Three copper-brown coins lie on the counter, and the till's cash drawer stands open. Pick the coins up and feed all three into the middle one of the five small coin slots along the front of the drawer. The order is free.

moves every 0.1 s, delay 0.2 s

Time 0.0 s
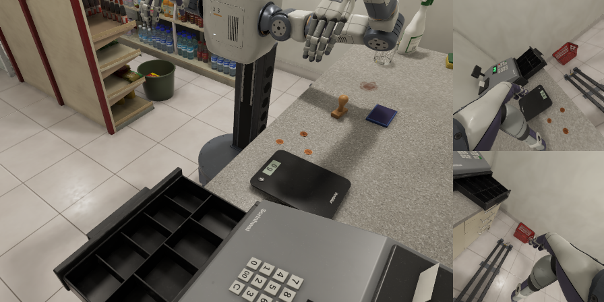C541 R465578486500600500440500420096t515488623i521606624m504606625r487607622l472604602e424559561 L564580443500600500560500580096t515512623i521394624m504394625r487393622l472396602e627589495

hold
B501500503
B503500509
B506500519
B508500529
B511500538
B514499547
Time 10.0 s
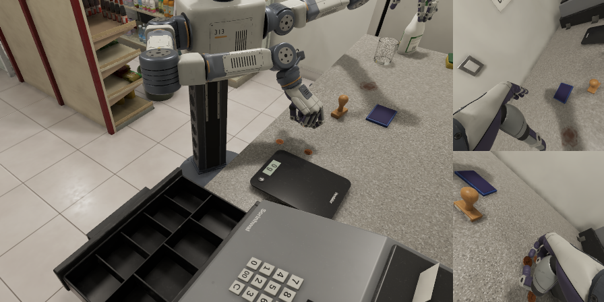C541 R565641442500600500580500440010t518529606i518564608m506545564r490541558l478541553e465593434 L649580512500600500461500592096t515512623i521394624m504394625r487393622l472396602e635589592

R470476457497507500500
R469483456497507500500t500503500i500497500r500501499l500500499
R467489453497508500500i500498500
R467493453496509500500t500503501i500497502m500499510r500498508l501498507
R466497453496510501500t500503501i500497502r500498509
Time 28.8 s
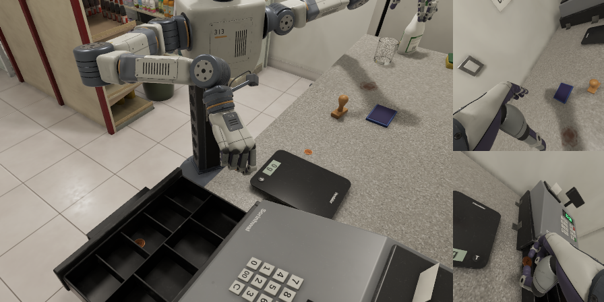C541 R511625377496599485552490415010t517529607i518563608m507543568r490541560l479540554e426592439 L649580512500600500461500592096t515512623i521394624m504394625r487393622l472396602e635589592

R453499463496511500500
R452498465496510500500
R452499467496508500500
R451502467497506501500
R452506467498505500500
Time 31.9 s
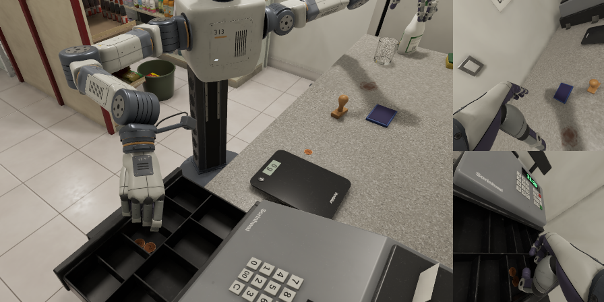C541 R472626348492597477533481407017t517525607i517569608m506543574r490540566l478539559e414596443 L649580512500600500461500592096t515512623i521394624m504394625r487393622l472396602e635589592

R546501538504491500500
R546503537505490500500
R547502538505489500500
R547502538505488500500
R545502538505488500500
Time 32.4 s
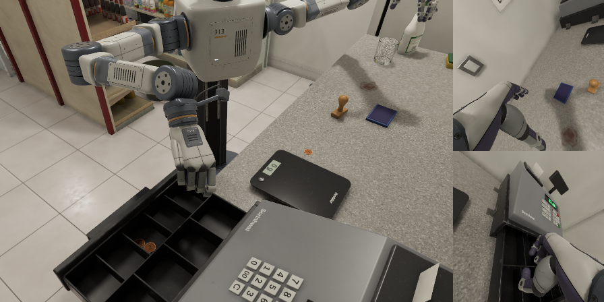C541 R495625367495598482547487413017t517525607i517569608m506543574r490540566l478539559e417593442 L649580512500600500461500592096t515512623i521394624m504394625r487393622l472396602e635589592

R546502537505488499500
R547502538505488499500
R547503537505488499500e523495493
R547503538506489500500
R547502538505489500500
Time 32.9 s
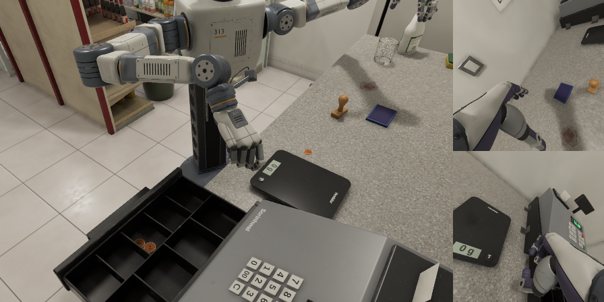C541 R519626386498599489564493423017t517525607i517569608m506543574r490540566l478539559e426592439 L649580512500600500461500592096t515512623i521394624m504394625r487393622l472396602e635589592

R547503538504490500500
R546505538504490499500
R545510536504492499500
R544515536503493499500
R542522534502495500500
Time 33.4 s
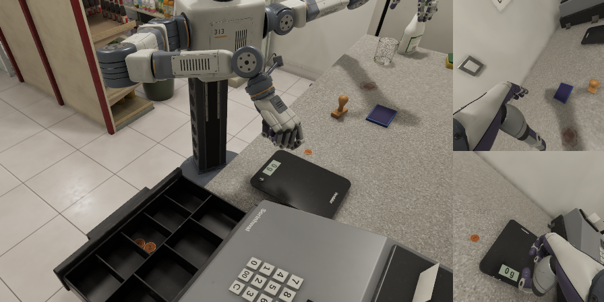C541 R543628406500600497577498436017t517525607i517569608m506543574r490540566l478539559e441590435 L649580512500600500461500592096t515512623i521394624m504394625r487393622l472396602e635589592

R540527533501497500500
R535530528
R528530523
R519525515
R512519510
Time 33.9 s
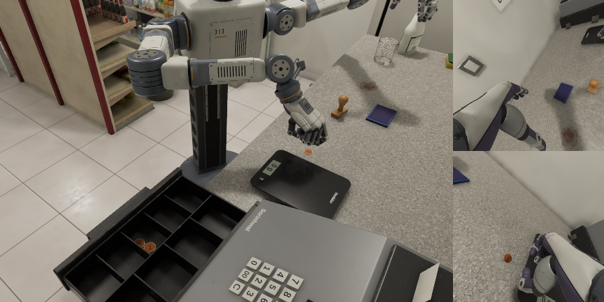C541 R563640422500600500581500441017t517525607i517569608m506543574r490540566l478539559e458594434 L649580512500600500461500592096t515512623i521394624m504394625r487393622l472396602e635589592

R507511506
R503505503
hold
hold
R499504500
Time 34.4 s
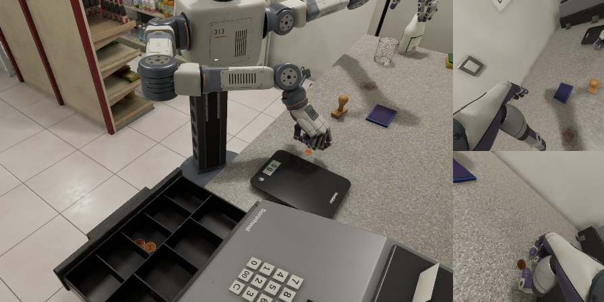C541 R568647426500600500581500441017t517525607i517569608m506543574r490540566l478539559e464598434 L649580512500600500461500592096t515512623i521394624m504394625r487393622l472396602e635589592

R499509500
R500513500
R500513499
R500512500
R500510500
R500507500
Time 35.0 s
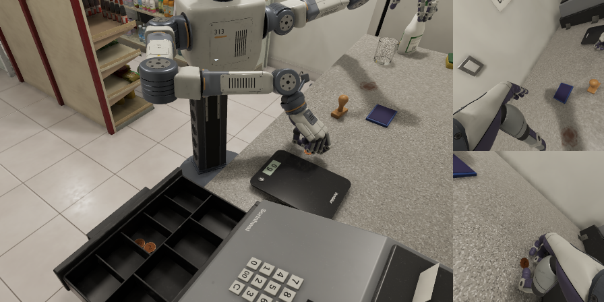C541 R568651426500600500581500441017t517525607i517569608m506543574r490540566l478539559e464600434 L649580512500600500461500592096t515512623i521394624m504394625r487393622l472396602e635589592

R500504500
hold
R500502500
hold
Rt501500500
hold
Rt501505500i500496501
hold
Ri500495500
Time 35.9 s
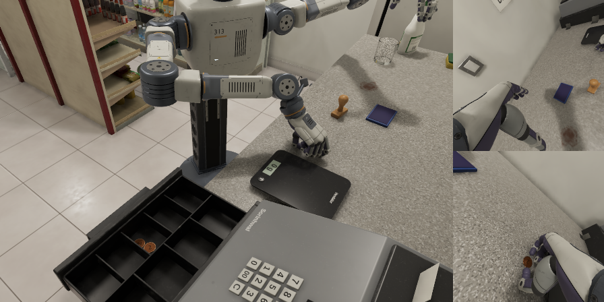C541 R568654426500600500581499441017t517525606i517569607m506543574r490540566l478539559e464602433 L649580512500600500461500592096t515512623i521394624m504394625r487393622l472396602e635589592

Rt500502500i501495500
Ri501495500
Rt499498500i500499500
Rt500501499i500498499m500500498r500500498l501500499
Rt500502498m500500497r500500497l501500497
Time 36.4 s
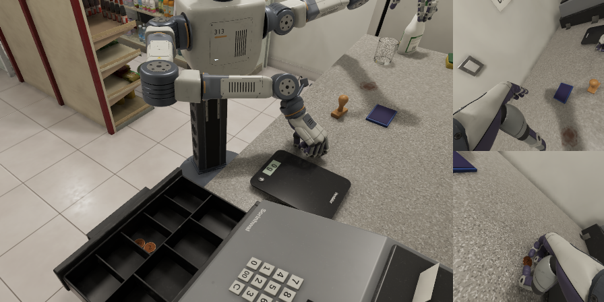C541 R568654426500600500581499441010t518529607i518564608m507543574r490540566l478539559e464602433 L649580512500600500461500592096t515512623i521394624m504394625r487393622l472396602e635589592

R499500500t501504499i501497499m500500497r500500497
R499496500i501496499m500500497r500500497l501500497
R500491500m500500497r500500497
R501487500m500500497r500500497l500500498
R500484500t500501499i500497499m500500497r500501498l500501498e501487501
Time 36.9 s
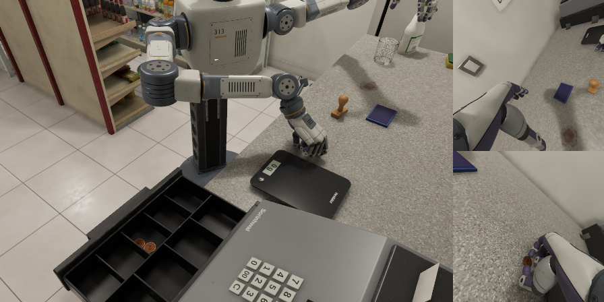C541 R567654426500600500581500441010t518529606i518563608m507543571r490540562l479539556e464601433 L649580512500600500461500592096t515512623i521394624m504394625r487393622l472396602e635589592

R500483500m500501498l500501499e500488501
R500486500r500502500l500501500
Rm500500501
hold
hold
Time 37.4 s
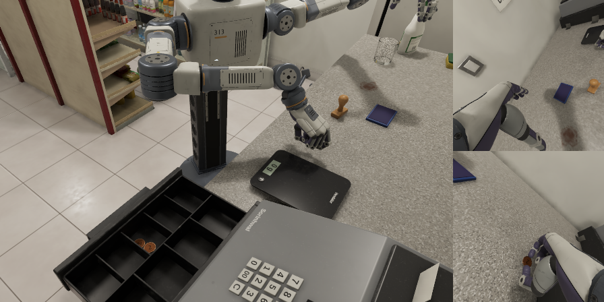C541 R568647426500600500581500441010t518529607i518563608m507544567r490541560l479540554e464597434 L649580512500600500461500592096t515512623i521394624m504394625r487393622l472396602e635589592

R495492495
R489483489
R482474483500501500500
R477472479499502500500
R472471473498505500500
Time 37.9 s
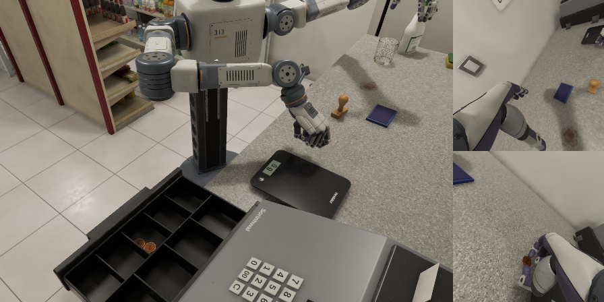C541 R566643424500600500581500441010t518529607i518563608m507544568r490542560l479541554e462595434 L649580512500600500461500592096t515512623i521394624m504394625r487393622l472396602e635589592

R467472468498507500500
R463477464497508500500
R461482462496508501500
R460488462496509501500
R460492461496510501500
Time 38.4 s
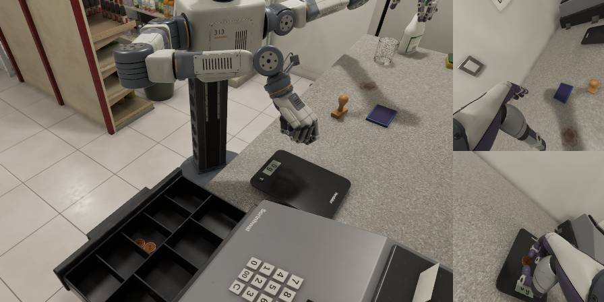C541 R551629410500600497575498434010t518529607i518563608m507544568r490542560l479541554e449590434 L649580512500600500461500592096t515512623i521394624m504394625r487393622l472396602e635589592

R459497462496510500500
R458498461496510500500
R458499462496511500500
R458499463495511501500
R457499464495511501500e479499506
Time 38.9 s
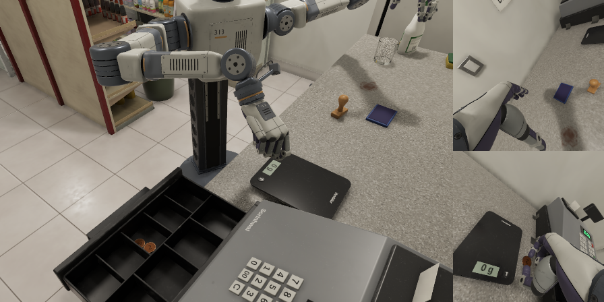C541 R532625392499600490564494424010t518529607i518563608m507544568r490542560l479541554e435590436 L649580512500600500461500592096t515512623i521394624m504394625r487393622l472396602e635589592

R456499465495511501500
R455498465495511500500
R455499467496510500500
R455498467496509500500
R454498468496509500500
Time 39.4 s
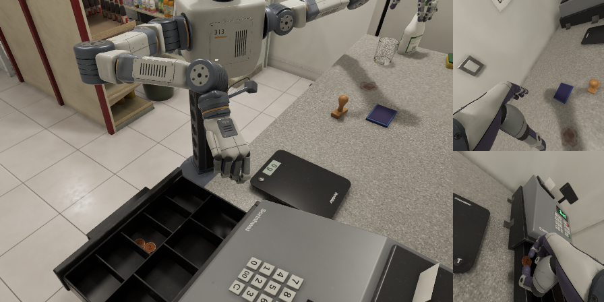C541 R507625371495598483547487413010t518529607i518563608m507544568r490542560l479541554e425591439 L649580512500600500461500592096t515512623i521394624m504394625r487393622l472396602e635589592

R453498469496508501500
R453499469497507501500
R454503469498505500500
R455508469499504500500
R463518475499502500500
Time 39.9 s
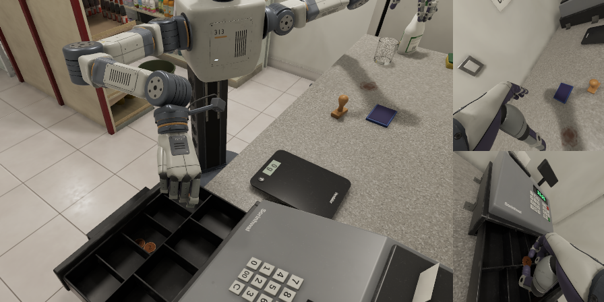C541 R484624355491597478534482408010t518529607i518563608m507544568r490542560l479541554e417593442 L649580512500600500461500592096t515512623i521394624m504394625r487393622l472396602e635589592

R472527481
R483531489t499502499
R491528494t499501499
R497521498
R499514499l500500501
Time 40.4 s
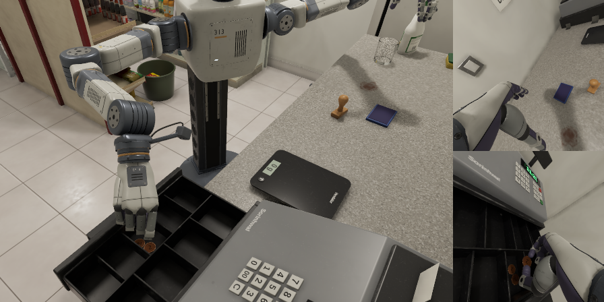C541 R467634343491597477530481407010t518529607i518563608m507544568r490542560l479541554e414598443 L649580512500600500461500592096t515512623i521394624m504394625r487393622l472396602e635589592

R500506499
hold
R500500500
hold
hold
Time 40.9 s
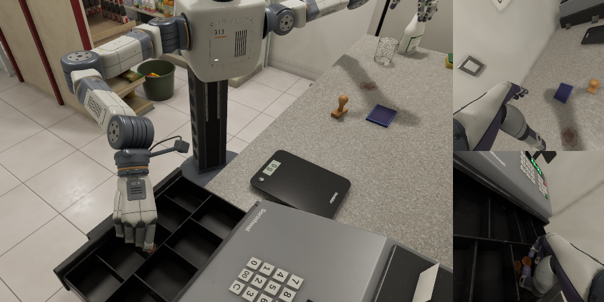C541 R466640343491597477530480407010t518529606i518563608m507544568r490542560l478541555e413600443 L649580512500600500461500592096t515512623i521394624m504394625r487393622l472396602e635589592

Ri500499499
Rt500501500i500499500
Rt500498500i500502500
Rt500495502i500504500
Rt499496500i499505500m500500501r500500501l500500501
Rm500500503r500500502l500500502
Rm500500505
Rr500500502l500500502
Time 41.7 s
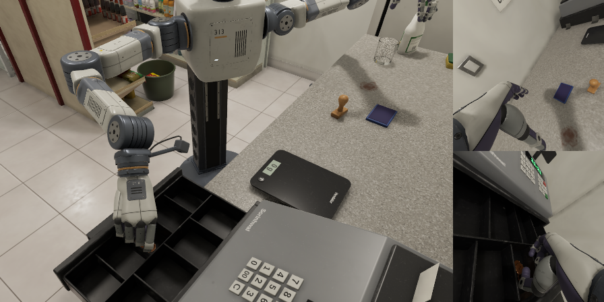C541 R466640343491597477530480407015t517525607i517567608m507544568r490542560l478541555e413601443 L649580512500600500461500592096t515512623i521394624m504394625r487393622l472396602e635589592

R500495500m500500503r500500502
R500488500
R500477500r500500502l500499501e501487501
R500469500e502484501
R499461501r500499501e502485501
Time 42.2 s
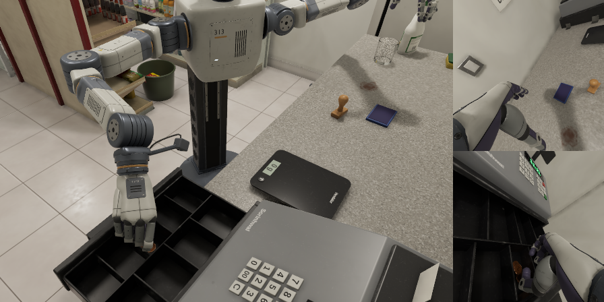C541 R466638343491597477530480407016t517525606i517569608m507544574r490542564l478540558e413600443 L649580512500600500461500592096t515512623i521394624m504394625r487393622l472396602e635589592

R497455503r500499501l501499501
R495455504r500499501
R494461504
R495471504
R496479503
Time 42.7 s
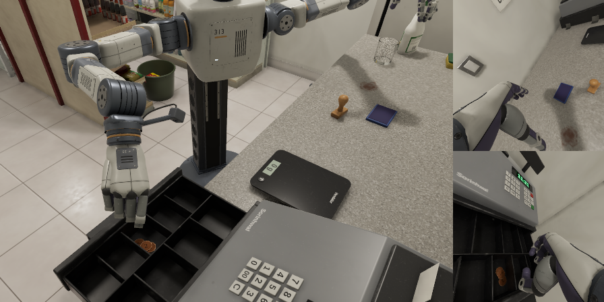C541 R465618343491597477530480407016t517525606i517569608m507544574r490541566l479539559e414592444 L649580512500600500461500592096t515512623i521394624m504394625r487393622l472396602e635589592

R497487502
hold
hold
hold
hold
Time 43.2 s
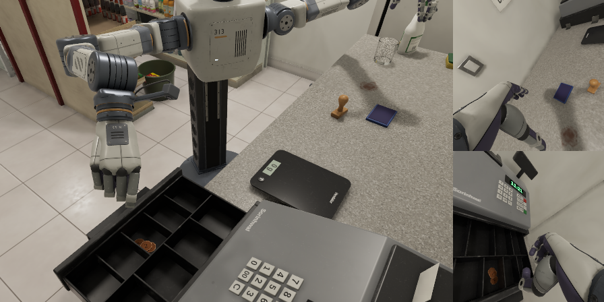C541 R463609345491597477530480407016t517525606i517569608m507544574r490541566l479539559e414589444 L649580512500600500461500592096t515512623i521394624m504394625r487393622l472396602e635589592

hold
hold
hold
hold
hold
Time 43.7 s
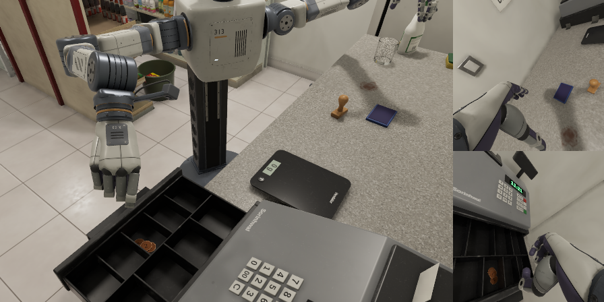C541 R463609345491597477530480407016t517525606i517569608m507544574r490541566l479539559e414589444 L649580512500600500461500592096t515512623i521394624m504394625r487393622l472396602e635589592

hold
hold
hold
hold
hold
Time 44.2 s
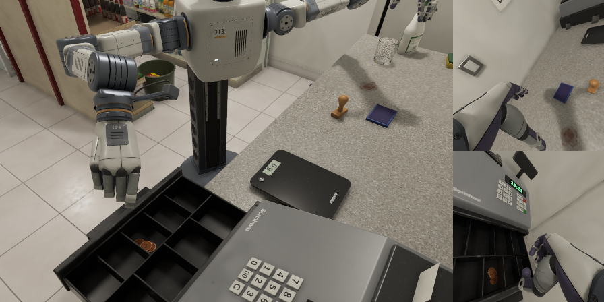C541 R463609345491597477530480407016t517525606i517569608m507544574r490541566l479539559e414589444 L649580512500600500461500592096t515512623i521394624m504394625r487393622l472396602e635589592

done
